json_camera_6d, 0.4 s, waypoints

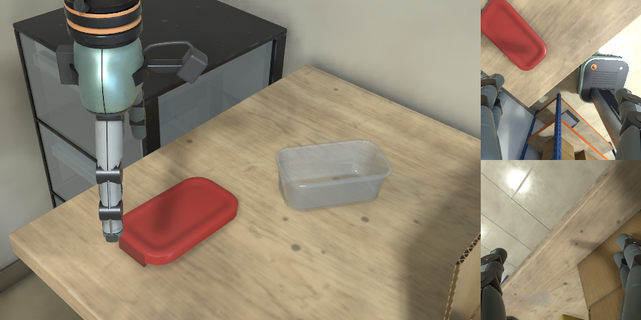R 216 290 292, -5 78 62, -6 -62 78, 126, tips 0 -75 146, 12 74 147, -12 74 147. L -118 10 545, -5 78 62, 7 62 -78, 126, tips 0 75 145, 12 -74 147, -12 -74 147. Camera 548, 5 -78 -62
{"right": {"position": [0.216, 0.290, 0.292], "rotation": [-0.997, -0.001, -0.082, -0.064, -0.622, 0.780], "gripper": 0.126, "thumb": [0.000, -0.075, 0.146], "index": [0.012, 0.074, 0.147], "middle": [-0.012, 0.074, 0.147]}, "left": {"position": [-0.118, 0.010, 0.545], "rotation": [0.997, -0.001, 0.083, 0.065, 0.622, -0.780], "gripper": 0.126, "thumb": [0.000, 0.075, 0.145], "index": [0.012, -0.074, 0.147], "middle": [-0.012, -0.074, 0.147]}}

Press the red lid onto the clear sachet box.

{"right": {"position": [0.216, 0.291, 0.292], "rotation": [-0.997, 0.000, -0.082, -0.064, -0.622, 0.780], "gripper": 0.126, "thumb": [0.000, -0.075, 0.146], "index": [0.012, 0.074, 0.147], "middle": [-0.012, 0.074, 0.147]}, "left": {"position": [-0.109, 0.004, 0.570], "rotation": [0.981, -0.045, 0.190, 0.177, 0.616, -0.767], "gripper": 0.123, "thumb": [0.000, 0.070, 0.145], "index": [0.012, -0.069, 0.147], "middle": [-0.012, -0.069, 0.147]}}
